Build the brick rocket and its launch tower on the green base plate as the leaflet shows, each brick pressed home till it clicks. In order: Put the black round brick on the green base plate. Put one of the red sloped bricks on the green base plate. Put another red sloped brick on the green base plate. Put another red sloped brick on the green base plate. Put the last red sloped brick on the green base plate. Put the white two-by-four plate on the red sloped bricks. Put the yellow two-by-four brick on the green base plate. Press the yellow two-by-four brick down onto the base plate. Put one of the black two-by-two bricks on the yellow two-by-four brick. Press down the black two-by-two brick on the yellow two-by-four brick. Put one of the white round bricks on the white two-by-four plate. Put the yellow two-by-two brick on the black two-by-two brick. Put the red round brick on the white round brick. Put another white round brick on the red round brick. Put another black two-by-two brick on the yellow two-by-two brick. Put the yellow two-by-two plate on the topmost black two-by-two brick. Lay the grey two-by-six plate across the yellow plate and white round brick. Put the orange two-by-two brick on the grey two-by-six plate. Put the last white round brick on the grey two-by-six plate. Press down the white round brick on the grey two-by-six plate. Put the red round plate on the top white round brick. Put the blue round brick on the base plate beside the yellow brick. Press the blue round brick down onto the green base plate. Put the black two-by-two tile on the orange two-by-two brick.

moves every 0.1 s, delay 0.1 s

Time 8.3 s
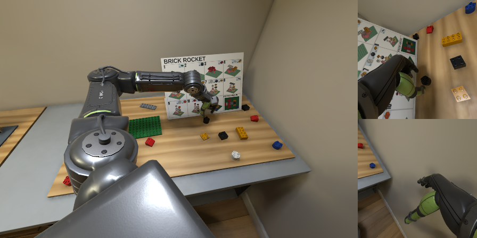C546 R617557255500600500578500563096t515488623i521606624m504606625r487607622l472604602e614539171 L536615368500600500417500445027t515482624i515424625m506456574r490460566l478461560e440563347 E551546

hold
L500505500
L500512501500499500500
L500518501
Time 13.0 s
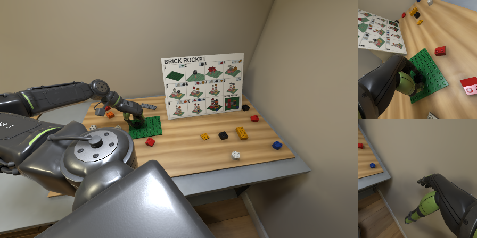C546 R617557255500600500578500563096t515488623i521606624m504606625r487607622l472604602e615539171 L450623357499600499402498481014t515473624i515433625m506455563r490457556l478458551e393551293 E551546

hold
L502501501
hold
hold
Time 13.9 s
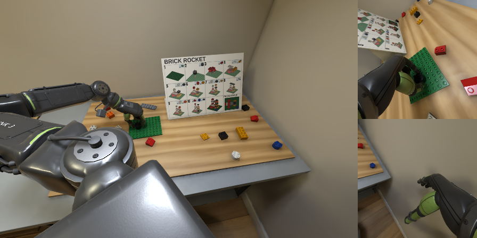C546 R617557255500600500578500563096t515488623i521606624m504606625r487607622l472604602e615539171 L450624357499600500402499480014t516473624i517433625m506455563r490457556l478458551e393552294 E551546

L497509499
L497511498499500501500
hold
L497511499
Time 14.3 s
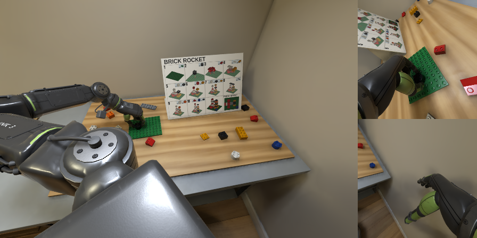C546 R617557255500600500578500563096t515488623i521606624m504606625r487607622l472604602e614539172 L450625357499600500402499480013t515472624i516433625m506455563r490457556l478458551e393552294 E551546

hold
hold
L500506500t502482495i502518495
L502502500t500501500i500501500
L502501500t500502500i500498500
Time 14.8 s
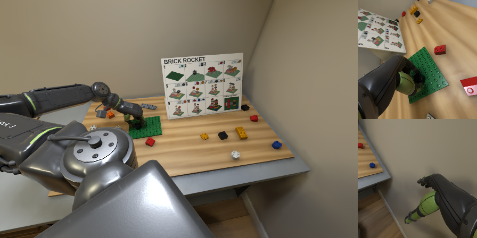C546 R617557255500600500578500563096t515488623i521606624m504606625r487607622l472604602e614539171 L450625357499600500402499480014t515473624i516433625m506455563r490457556l478458551e393552294 E551546

L501500500t500503500i500496500
Lt500508500i500492500m500501503r500501502l500501501
L501496500t500509500i499490500m500501507r500503503l501503503
L501486500t500506500i499491500m500502507r500501505l500502505
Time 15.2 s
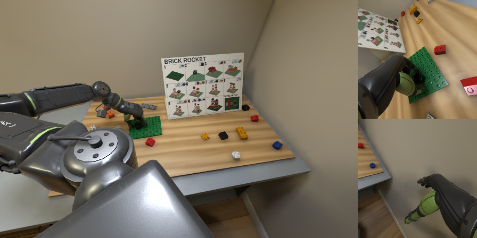C546 R617557255500600500578500563096t515488623i521606624m504606625r487607622l472604602e615539171 L450625357498600499402498480023t515479624i516427625m506456564r490458557l478459552e394551294 E551546

L504475500500498500500i499498500m500501507r500501503l500501503
L518472501500495500500i500502500m500500505r500500502l500500502
L534475503500492500500r500499504l501500502e504489510
L547484505500489500500r500500504e507488520
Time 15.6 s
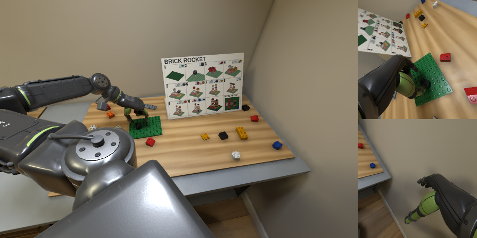C546 R617557255500600500578500563096t515488623i521606624m504606625r487607622l472604602e615539171 L453616357499600499403498477029t515483624i515422625m506457572r490459561l478461555e394548293 E551546

L552493505500488500500m500500501e512487530
L553498505500489500500l500500502e515487535
L554500505500489500500r500501501e518493539
L554500504500489500500r500501501l500500502
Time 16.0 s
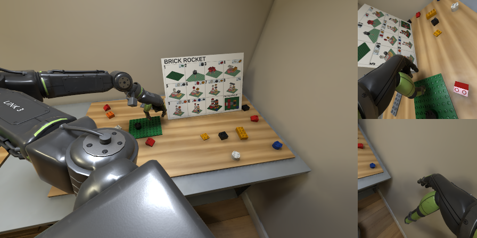C546 R617557255500600500578500563096t515488623i521606624m504606625r487607622l472604602e615539171 L478612360498600499409498459028t515483624i515423625m506457574r490459565l479461558e398543305 E551546

L553500505500489499500r500501501
L554500505501488499500r500500501
L553500505501488500500
L553500505501488500500
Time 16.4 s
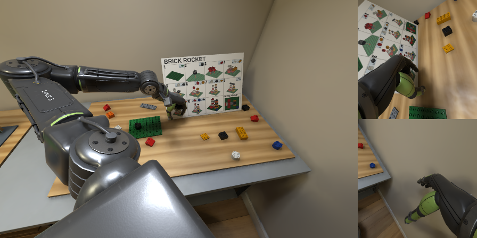C546 R617557255500600500578500563096t515488623i521606624m504606625r487607622l472604602e615539171 L501613362499600499417499445028t515483624i515423625m506457574r490460566l479461559e409546324 E551546

L553500506500488500500
L553500505500488500500
L553500505501489500500
L553500505501489500500
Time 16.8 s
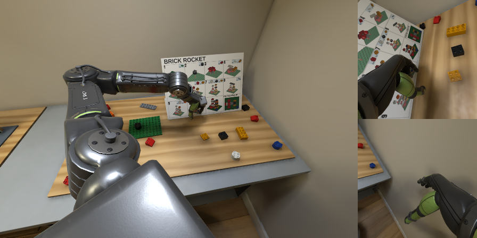C546 R617557255500600500578500563096t515488623i521606624m504606625r487607622l472604602e614539171 L525613364499600498428498431028t515483624i515423625m506457574r490460566l479461559e428559341 E551546

L553499504501489500500e557521521
L553499504501489500500e559515516
L553500504501489499500
L553500504501489499500
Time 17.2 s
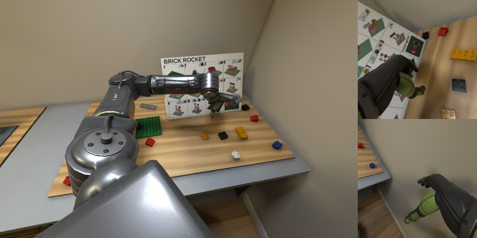C546 R617557255500600500578500563096t515488623i521606624m504606625r487607622l472604602e614539171 L548614367500600498441498420028t515483624i515423625m506457574r490460566l479461559e453569351 E551546

L552500504501489500500
L552499505501489500500
L553500505501489500500
L552500505501489500500e560499486
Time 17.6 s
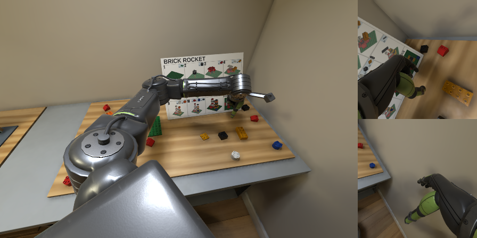C546 R616557255500600500578500563096t515488623i521606624m504606625r487607622l472604602e614539171 L571614369500600499455499411028t515483624i515423625m506457574r490460566l479461559e480573351 E551546

L552501504501490499500e560494482
L550501505501490499500
L545502505501491499500
L533505503501493499500
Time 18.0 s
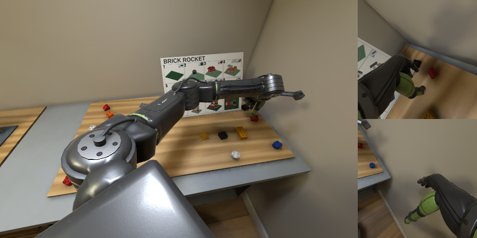C546 R616557255500600500578500563096t515488623i521606624m504606625r487607622l472604602e614539171 L594615371500600499470499405028t515483624i515423625m506457574r490460566l479461559e506571343 E551546

L520507502501495499500
L508504502501497499500
hold
hold
